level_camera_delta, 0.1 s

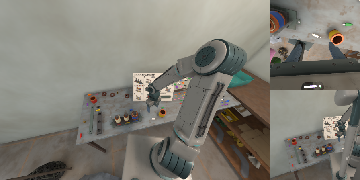R 148 656 376, 9 99 -13, 85 0 53, 78. Base. Head 6 49. Camera 810, 0 75 66, 100 0 0

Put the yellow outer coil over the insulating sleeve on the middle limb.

R548528507500517499500 B500500500 E501500
